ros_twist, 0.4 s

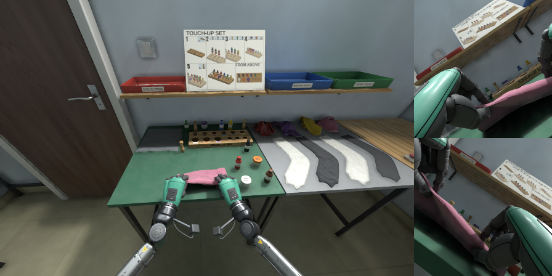R 537 -44 773, 77 30 -57, 53 21 82, 3, tips 15 33 125, 16 58 126, 7 43 75, -10 40 66, -22 39 60. L 524 91 801, 80 -15 -58, -57 9 -82, 0, tips 16 -39 124, 18 -53 125, 6 -45 63, -10 -43 56, -22 -42 51. Base. Head 0 28. Camera 154 0 1296, 81 0 -59, 0 -100 0

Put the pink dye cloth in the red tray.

right_twist: {linear: {x: -0.006, y: 0.000, z: -0.004}, angular: {x: 0.00, y: 0.00, z: 0.00}}
right_gripper: {position: 0.000}
right_thumb: {thumb_x: 0.000, thumb_y: 0.017, thumb_z: 0.000}
right_index: {index_x: 0.002, index_y: -0.020, index_z: -0.001}
right_middle: {middle_x: 0.000, middle_y: 0.000, middle_z: 0.000}
right_ring: {ring_x: 0.000, ring_y: 0.000, ring_z: 0.000}
right_little: {little_x: 0.000, little_y: 0.000, little_z: 0.000}
left_twist: {linear: {x: 0.000, y: 0.000, z: 0.000}, angular: {x: 0.00, y: 0.00, z: 0.00}}
left_gripper: {position: 0.000}
left_thumb: {thumb_x: 0.000, thumb_y: 0.000, thumb_z: 0.000}
left_index: {index_x: 0.000, index_y: 0.000, index_z: 0.000}
left_middle: {middle_x: 0.000, middle_y: 0.000, middle_z: 0.000}
left_ring: {ring_x: 0.000, ring_y: 0.000, ring_z: 0.000}
left_little: {little_x: 0.000, little_y: 0.000, little_z: 0.000}
cmd_vel: {linear: {x: 0.000, y: 0.000}, angular: {z: 0.000}}
head: {pan: 0.00, tilt: 0.00}
